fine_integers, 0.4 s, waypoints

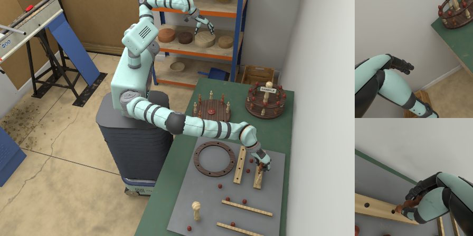R 682 -430 963, 1 -1 -100, 79 -61 1, 12, tips 13 26 104, 20 50 105, 5 51 105. L 401 369 1147, 0 0 -100, -100 0 0, 81, tips 13 10 103, 18 -89 104, 3 -90 105. Base. Camera 452 -1070 2014, -12 65 -75, 99 10 -8
68187,-43029,96303,28105,13846,56,1163,1339,2634,10388,1993,5023,10486,505,5090,10527,40082,36944,114735,-22171,22243,-8,8060,1274,1033,10331,1778,-8907,10424,343,-8957,10523,0,0,0

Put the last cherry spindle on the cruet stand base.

67702,-42043,97812,27937,14212,44,0,1430,3696,10037,1895,4489,10315,489,4469,10286,40092,36925,114734,-22179,22252,-19,8060,1274,1033,10331,1781,-8907,10425,343,-8957,10524,0,0,0
